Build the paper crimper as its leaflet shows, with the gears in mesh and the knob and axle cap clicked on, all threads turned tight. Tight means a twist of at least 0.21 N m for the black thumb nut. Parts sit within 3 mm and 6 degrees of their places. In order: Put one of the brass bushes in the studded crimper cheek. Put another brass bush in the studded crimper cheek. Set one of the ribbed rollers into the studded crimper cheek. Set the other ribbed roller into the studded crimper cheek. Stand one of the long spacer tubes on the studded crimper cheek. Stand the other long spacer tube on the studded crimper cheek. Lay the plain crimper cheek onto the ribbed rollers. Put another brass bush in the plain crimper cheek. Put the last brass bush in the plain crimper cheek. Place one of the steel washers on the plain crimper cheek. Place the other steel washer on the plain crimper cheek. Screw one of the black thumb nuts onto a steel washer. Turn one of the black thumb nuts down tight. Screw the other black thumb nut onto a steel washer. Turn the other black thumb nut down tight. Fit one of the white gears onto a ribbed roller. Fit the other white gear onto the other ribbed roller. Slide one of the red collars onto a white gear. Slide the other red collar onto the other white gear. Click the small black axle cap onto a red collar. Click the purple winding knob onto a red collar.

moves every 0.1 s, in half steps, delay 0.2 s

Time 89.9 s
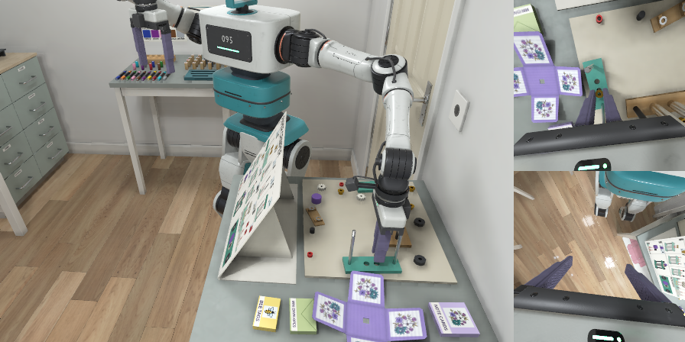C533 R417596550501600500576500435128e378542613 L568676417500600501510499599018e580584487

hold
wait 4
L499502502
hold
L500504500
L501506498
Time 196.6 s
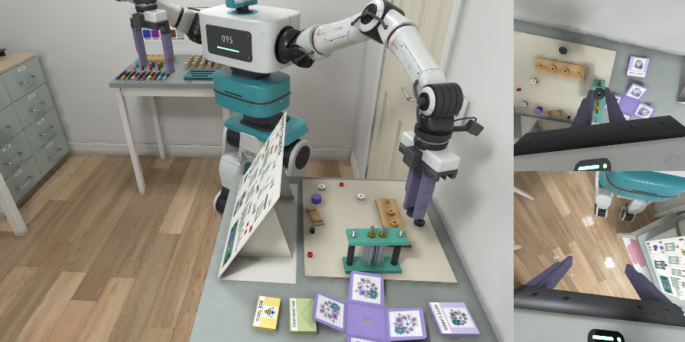C533 R417596550501600500576500435128e378543613 L581638417500600500524500403026e570551489

hold
L498498499
hold
hold
hold
hold
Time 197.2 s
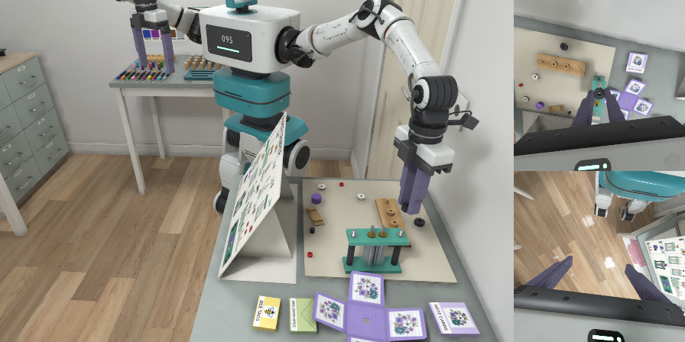C533 R417596550501600500576499435128e378543613 L579636417500600500524500403026e570550489

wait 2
L500520500
L497540500
L497550500
L500548500
L500538500
L500528500
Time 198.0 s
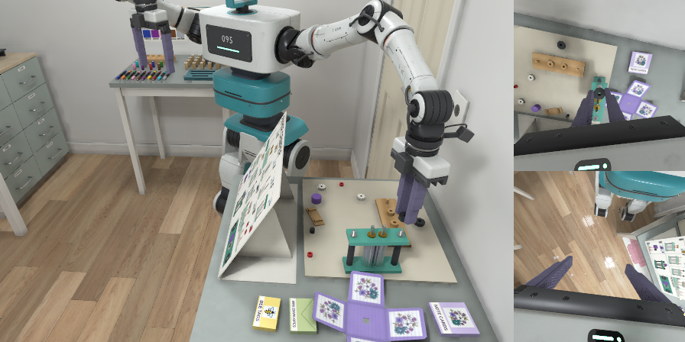C533 R417596550501600500576499435128e378543613 L579646417500600500524500403026e570553488

L500520500
L500514500
L498514499
L500518500
L500512500
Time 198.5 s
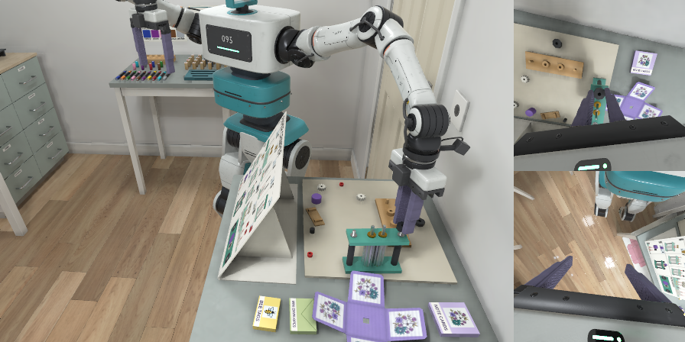C533 R417596550501600500576499435128e378543613 L579651417500600500524500403026e570556487

hold
hold
L500502500500542500500
L500502500500584500500
L500502500500600500500
